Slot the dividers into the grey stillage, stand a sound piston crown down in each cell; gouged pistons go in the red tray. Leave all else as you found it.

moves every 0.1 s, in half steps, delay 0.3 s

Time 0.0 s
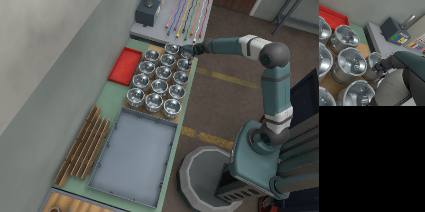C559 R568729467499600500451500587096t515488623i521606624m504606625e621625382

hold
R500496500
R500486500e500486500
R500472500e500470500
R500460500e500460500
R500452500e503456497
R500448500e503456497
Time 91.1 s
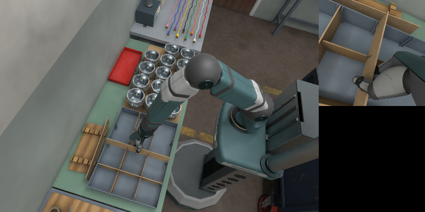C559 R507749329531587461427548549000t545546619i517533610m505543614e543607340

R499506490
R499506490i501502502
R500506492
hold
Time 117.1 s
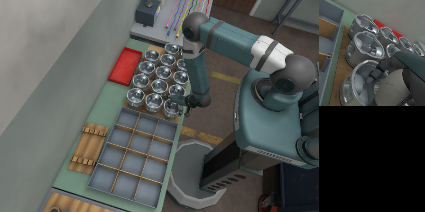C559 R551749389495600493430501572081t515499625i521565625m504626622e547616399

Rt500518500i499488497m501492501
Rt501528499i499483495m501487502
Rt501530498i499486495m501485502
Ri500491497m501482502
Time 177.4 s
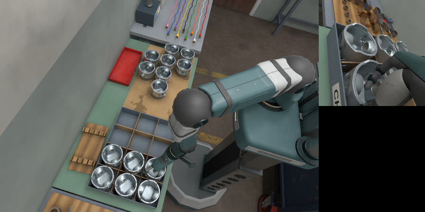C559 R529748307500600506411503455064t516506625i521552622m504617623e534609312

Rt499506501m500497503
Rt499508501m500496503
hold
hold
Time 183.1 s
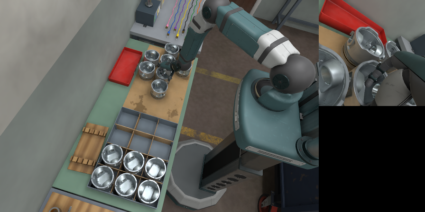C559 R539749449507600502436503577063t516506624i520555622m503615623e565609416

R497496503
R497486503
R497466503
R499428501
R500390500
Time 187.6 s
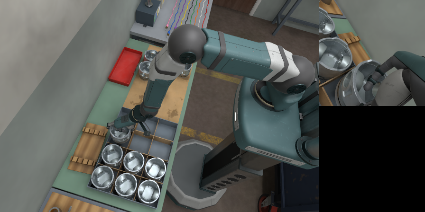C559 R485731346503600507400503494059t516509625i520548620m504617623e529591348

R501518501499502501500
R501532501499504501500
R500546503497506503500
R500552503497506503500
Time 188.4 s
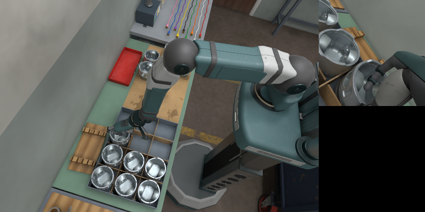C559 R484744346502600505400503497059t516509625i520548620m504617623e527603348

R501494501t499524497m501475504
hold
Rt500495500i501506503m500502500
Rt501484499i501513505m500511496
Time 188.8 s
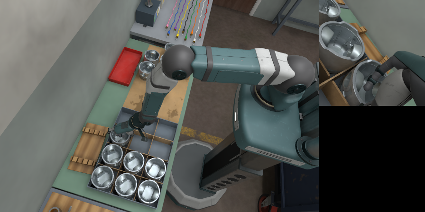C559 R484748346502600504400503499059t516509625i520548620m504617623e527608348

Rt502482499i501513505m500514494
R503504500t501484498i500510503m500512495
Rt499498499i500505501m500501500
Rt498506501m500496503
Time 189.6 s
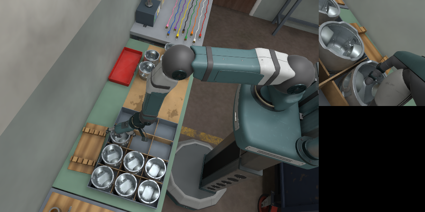C559 R484748347502600504400502499088t516493624i521564626m504628619e527608348

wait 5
R499500499
hold
hold
hold
R501484501
R501464501
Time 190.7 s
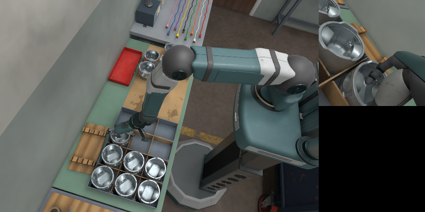C559 R484748346502600504400502499081t516499624i521564626m504626621e527608348

R502438509
R506424519501504499500
R513442550501508499500
R522470583504514499500
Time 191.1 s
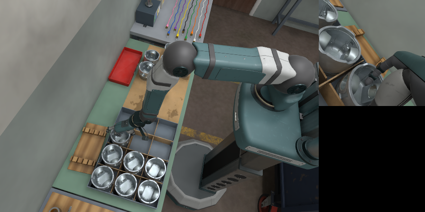C559 R484743347502600504400502499081t516499624i521564626m504626621e527605348

R529490609504518499500
R534498623507520499500
R537500629507520499500
R537500632507522499500
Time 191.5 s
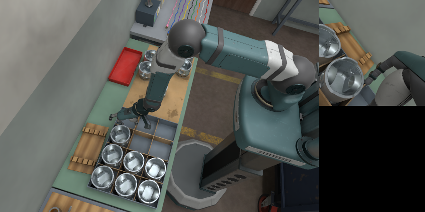C559 R488732360502600506400502506081t516499624i521564626m504626621e529592355

R536500635507522499500
R538500633507520496500
R538500633507520496500
R538500633506520497500
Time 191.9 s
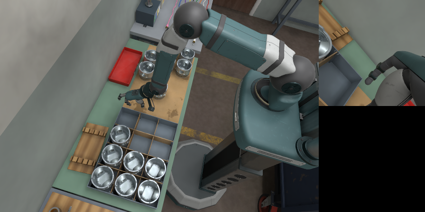C559 R495732388504599510403502523081t515499624i521564626m504626621e534592373

R538500633507518496500
R538500633507516496500
R538500633506516497500
R537502629506516497500
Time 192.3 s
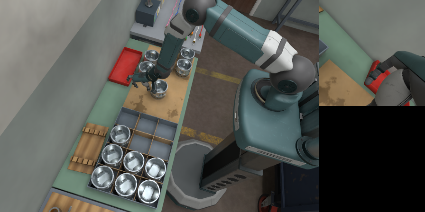C559 R503732416509599513407503537081t515499624i521564626m504626621e542593390

R536508619504514496500
R531514602504512496500
R520520569
R511522536503504500500
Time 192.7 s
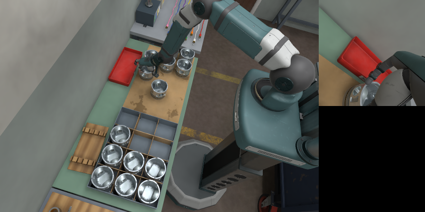C559 R511733445513598516413504548081t515499624i521564626m504626621e551596403

R505516514
hold
hold
hold
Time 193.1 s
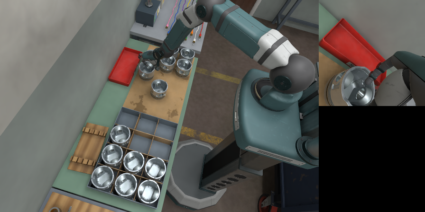C559 R514737458515598516415504553081t515499624i521564626m504626621e557603409

R500522500
R499544501
R497554500
R499550499
R501530499
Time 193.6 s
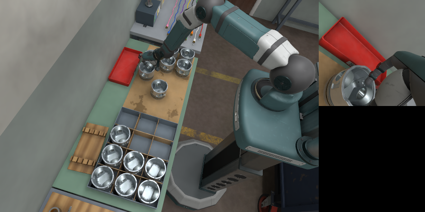C559 R514739458515597517415504553081t515499624i521564626m504626621e557606410

hold
hold
hold
Rt500506500i500505500m500475504
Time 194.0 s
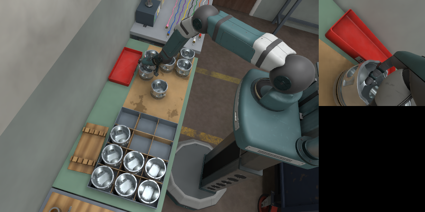C559 R514749458515597517415504553081t515499624i521564626m504626621e557616409

Rt500512500m500469504
Rt500512500m500481503
Rt500506500i500496499m500497500
Rt500517500i500488497m500493501
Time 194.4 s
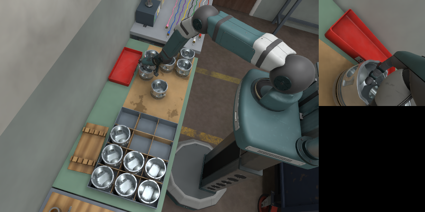C559 R514749458515597517415504553074t516502624i521567626m504615623e557616409

Rt501527499i499483495m501488502
Rt501530498i499485495m501485503
Ri499490497m501482503
hold
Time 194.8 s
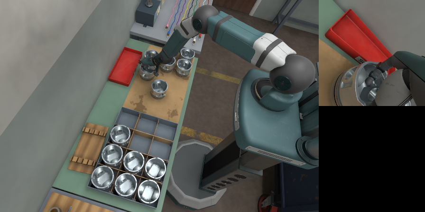C559 R514749458515597517415504553068t516504624i521561624m504613623e557616409

Ri500499500m501480503
R496498501
R496484501
R496464501
R496428504
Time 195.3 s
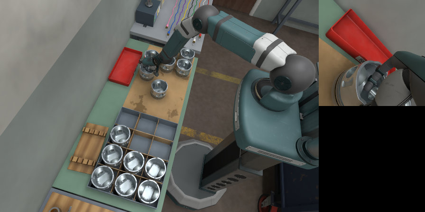C559 R515749458515597516415504553060t516506625i520548620m504614623e557615409

R499392496t498525497m501478504
R500390479501498501500
R499410455500494500500
R497436419500488500500
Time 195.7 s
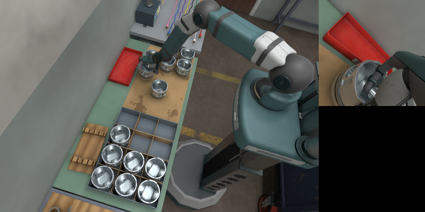C559 R514742458515597516415504553059t518508625i520549620m504616623e557608410

R495454388500484500500t497523497m501477503
R496472365500480500500
R497486357500476500500
R495496353500474500500
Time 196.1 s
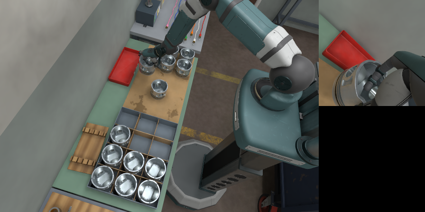C559 R514724448514597517413504549059t517508625i520549620m504616623e555588405

R495498353500472500500
R494498351500470500500
R495498350499468501500
R495498350499466501500
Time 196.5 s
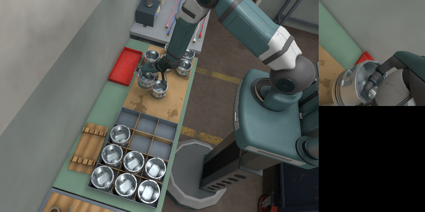C559 R513721418511597520406504533059t517508625i520549620m504616623e548580393

R495498350499464501500
R495498350499462501500
R497498348499460501500
R498500353499462501500
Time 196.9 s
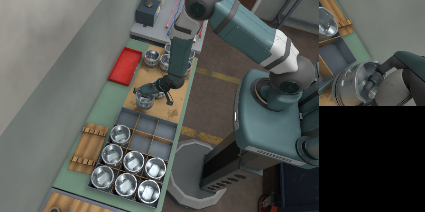C559 R513721386506597522400504509059t517508625i520549620m504616623e538579376

R498506364499464501500t496524497m501476503
R497520399500472500500
R499530436499484501500
R499534469497494500500
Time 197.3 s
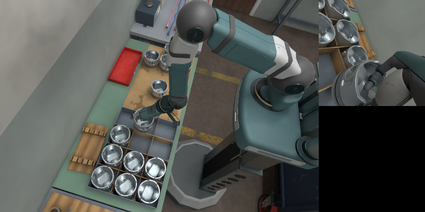C559 R512722355499597523402504480059t517508625i520549620m504616623e532580354

R499530487
R500516494
hold
hold
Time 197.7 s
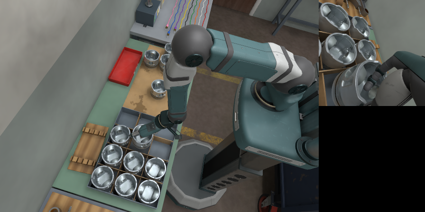C559 R512728340497597522406505467059t515508625i520549620m505616623e530587342

hold
R497498500
R493504498501498501500
R496506498t499524497
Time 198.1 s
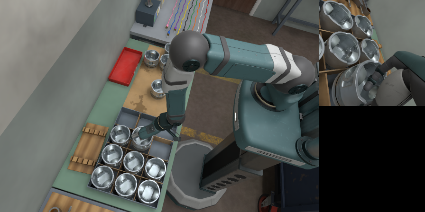C559 R512731340497598522406505467059t515508625i520549620m505616623e529590341

R499510499
R500520500499502501500
R501532501
R499544501499502501500
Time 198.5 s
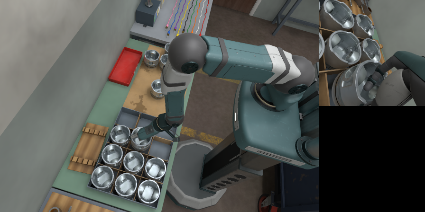C559 R511733340497597522406505466059t515508625i520549620m505616623e529591341

R500552500499504501500
R501544501
R501528501499502501500
R500512500
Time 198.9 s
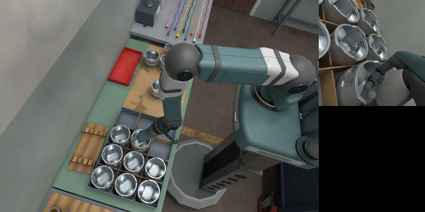C559 R510742340497598521406504467059t515508625i520549620m505616623e528600341

hold
hold
Rt501487500i501513505m500510497
Rt502485499m500514494
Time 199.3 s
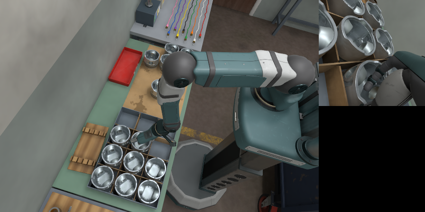C559 R510749340497598520405504469060t515508625i520549620m505616623e527608341

Rt503482498i501513504
R503504500t500492498m500507497
Rt499502500m500499502
Rt498507501m500496503
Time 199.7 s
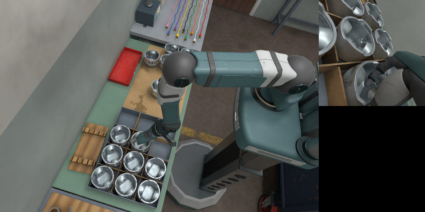C559 R510748340497598520405504468081t517497625i521560625m505626620e527607341

Rt499506501
Rt499504500
hold
hold
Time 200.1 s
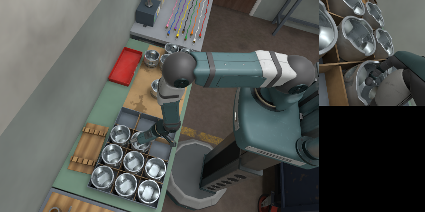C559 R510749340497598520405504468084t516496624i521564625m505626620e527608341

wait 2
R500480500
R500458503
R502434511500504500500
R507422526499508499500
R517444560499518499500
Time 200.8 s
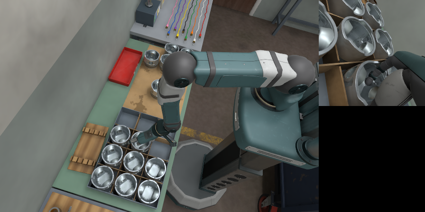C559 R511747340497598520405504468081t515499624i521564625m505625621e527606341

R525474596499530499500
R530490622500538500500
R533498637500542500500
R537500642500544500500
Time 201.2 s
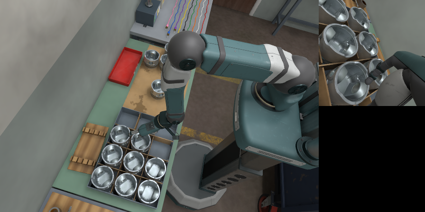C559 R512733346499598520403504476081t515499624i521564625m505625621e529592347

R539500643500544500500
R539500646500544500500
R539502646500544500500
R539500646500542500500
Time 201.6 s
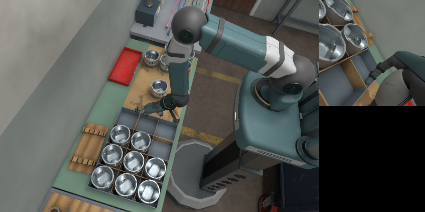C559 R519732374505598518400504506081t515499624i521564625m505625621e533591371

R540500645500540500500
R540500645500538500500
R540500645500536500500
R540500645500532500500
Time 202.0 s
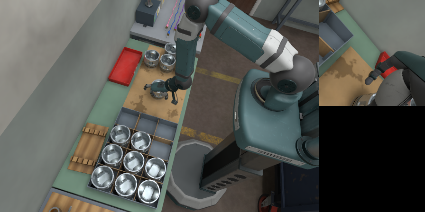C559 R527732404510599514407504538081t515499624i521564625m505625621e545591394

R542500646501530501500
R542500643501528501500
R542502641499526501500
R539506632499524501500
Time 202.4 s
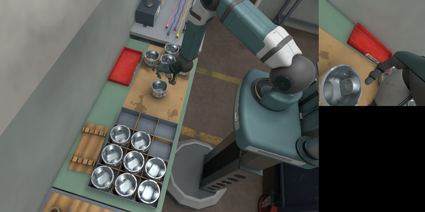C559 R535732435513599510421504561081t515499624i521564625m505625621e559591409

R533512616501520501500
R523520579501512501500
R514524542
R505516517
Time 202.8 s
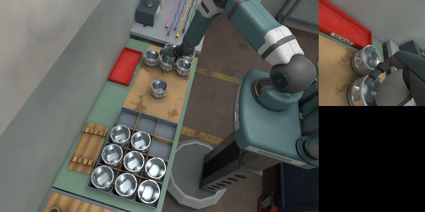C559 R544733465513599506435504576081t515499624i521564625m505625621e571595419

R503504506503500500500
hold
R501500499500500500500
hold
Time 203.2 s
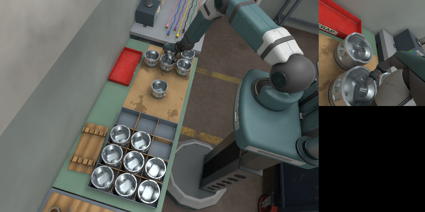C559 R547737476514599506439504579081t515499624i521564625m505625621e575602422

R499504499
R499522499
R497542500
R499552501
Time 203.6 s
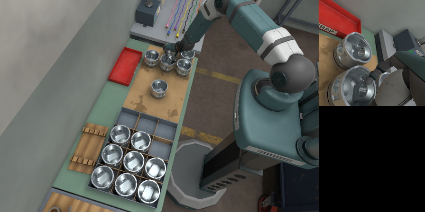C559 R547737476513599506439503580081t515499624i521564625m505625621e575602422

R500550500
R500530500
hold
hold
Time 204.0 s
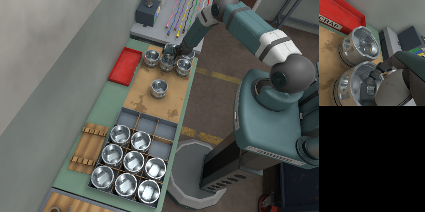C559 R547747476514599506439504579081t515499624i521564625m505625621e575610422

hold
Rt500506500i500505500m499476505
Rt500512500m499470505
Rt500512500m500482503
Rt500502501i500499500m501496501
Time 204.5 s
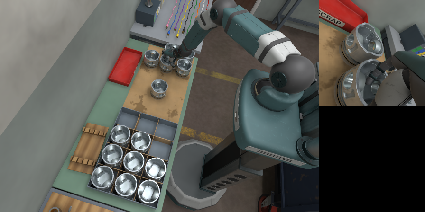C559 R547749476513599506439503579081t515499624i521564625m505625621e575614422

Rt500513500i500491498m501494501
Rt501524499i499485496m501489502
Rt501531497i499483495m501485502
Rt501528497i499490496m501483502
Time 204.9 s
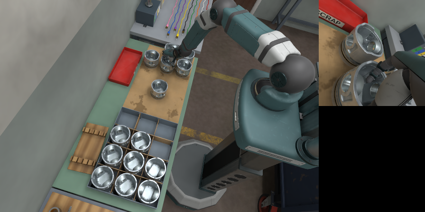C559 R547749476513599506439503579073t516502624i521569625m504612624e575614422

Rt500528497i500494498m501480503
R497498503m501479504
R497496503
R497484503
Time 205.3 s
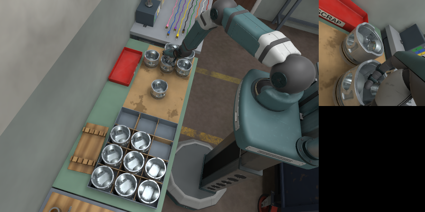C559 R547749476514599506439504579061t516507625i520551620m504615623e575614422

R497464503
R499430501t499525497m501476503
R500396497
R499392482501498501500
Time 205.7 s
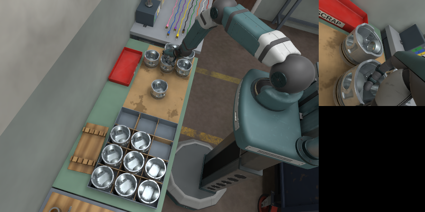C559 R547747476514599506439504579059t516509625i520549620m504616623e575613422

R496410460500496500500
R495434423500492500500
R492452393500488500500
R493472371500484500500
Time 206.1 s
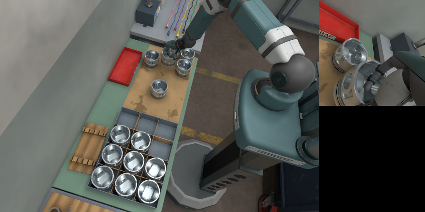C559 R547728473513599506439503579059t516509625i520549620m504616623e575595421

R489486361500482500500
R490496355500480500500
R488498356500478500500
R490498355500474500500
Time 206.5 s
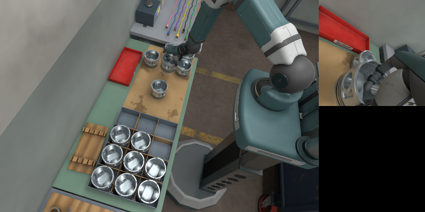C559 R545720449513599508431503572059t516508625i520549620m504616623e571581414

R488496356500472500500
R488498354500468500500
R488498354499466501500
R488498354497462500500
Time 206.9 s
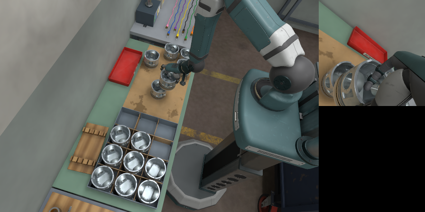C559 R543720418511599510419503559059t516508625i520549620m504616623e560579406

R488498354500458500500
R490498352499454501500
R490498352499452501500t498524496m502475503
R491498357499450501500
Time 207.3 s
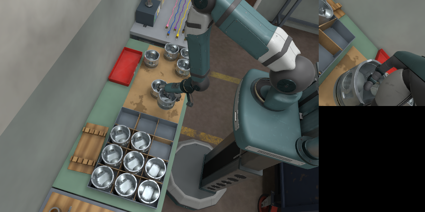C559 R541721387508599513406504534059t516509625i520549620m504616623e545582391

R491498359499448501500
R492502364499450501500
R494508375499454501500
R494520408499466501500
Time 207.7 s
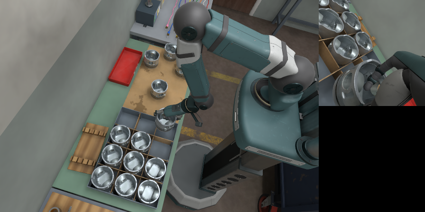C559 R539721357503599515400503498059t516508625i520549620m505616623e532586364

R496530442499480501500
R500534473
R499530490500498500500
R500516497
